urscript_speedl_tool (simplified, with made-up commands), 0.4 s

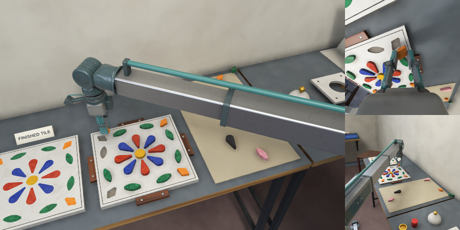R -262 722 687, 0 100 0, 0 0 100, 24. Base. Camera 780, -3 70 71, 100 4 0

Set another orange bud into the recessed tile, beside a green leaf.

speedl(in_tool([0.010, -0.017, 0.010, 0.01, 0.02, 0.04]), a=5)
rq_move(218)
set_base([0.000, 0.000, 0.000])
